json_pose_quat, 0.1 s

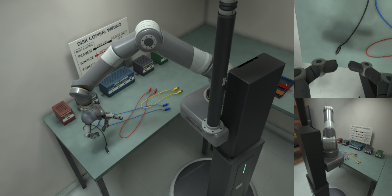R 336 533 114, -14 -7 -99, 31 -95 3, 21, tips 0 -23 157, 30 123 159, 0 21 161, -30 125 157. Base. Camera -544 704 1082, 66 -35 -67, -53 -84 -9
{"arm": {"position": [0.336, 0.533, 0.114], "rotation": [0.024, 0.985, 0.155, -0.074], "gripper": 0.021, "thumb": [0.000, -0.023, 0.157], "index": [0.030, 0.123, 0.159], "middle": [0.000, 0.021, 0.161], "ring": [-0.030, 0.125, 0.157]}, "base": [0.000, 0.000, 0.000]}

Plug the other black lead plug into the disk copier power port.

{"arm": {"position": [0.322, 0.534, 0.091], "rotation": [0.033, 0.993, 0.035, -0.112], "thumb": [0.000, -0.023, 0.158], "index": [0.030, 0.125, 0.157], "middle": [0.000, 0.020, 0.160]}}
